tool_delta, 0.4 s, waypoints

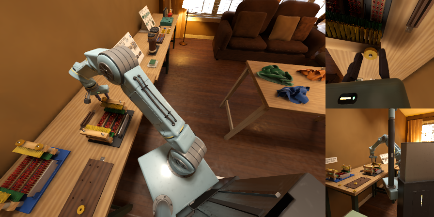R -399 524 457, 0 100 0, -97 0 -24, 41. Camera 1465, 0 81 59, 100 0 0

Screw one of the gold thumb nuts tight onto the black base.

R515492500500500394500
